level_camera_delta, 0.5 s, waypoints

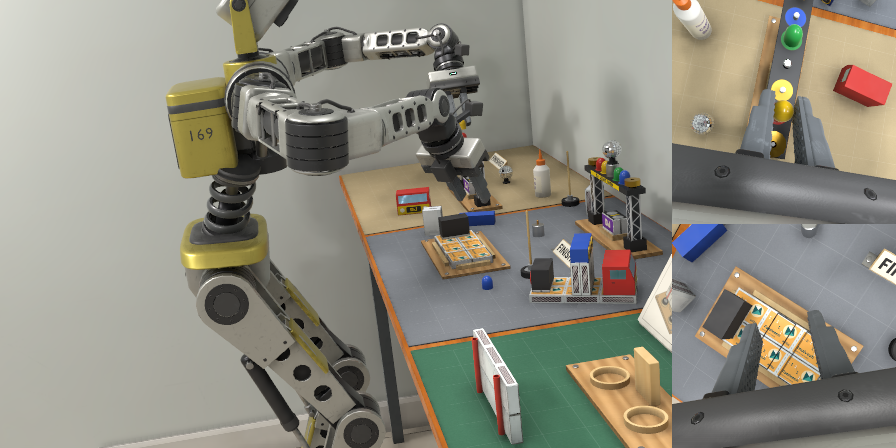R 186 424 1485, 34 86 39, 75 1 -66, 40. L 232 374 1916, 5 82 -57, -100 0 -8, 17. Base. Camera 542, -4 29 96, 99 14 0

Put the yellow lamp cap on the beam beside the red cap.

R475550336499533500500 L500501500500500500497 B500500500
